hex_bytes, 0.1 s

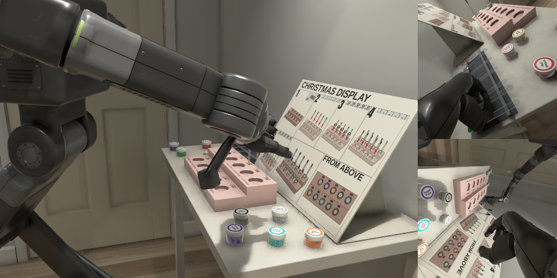R 126 189 612, 77 50 40, -47 0 89, 12, tips 15 28 124, 15 66 126, 6 44 74, -10 41 65, -22 39 59. L 122 354 1251, 0 100 0, -28 0 96, 0, tips 17 -39 106, 19 -51 108, 6 -43 69, -10 -41 61, -21 -40 55. Base. Camera 367, 0 26 96, 100 0 0

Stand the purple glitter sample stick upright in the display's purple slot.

8018007FB800800800E148008008008008008008008008008008008008008008007DD7FD7FD800800800FFF800800800800800800800800800800800800800800800800800800
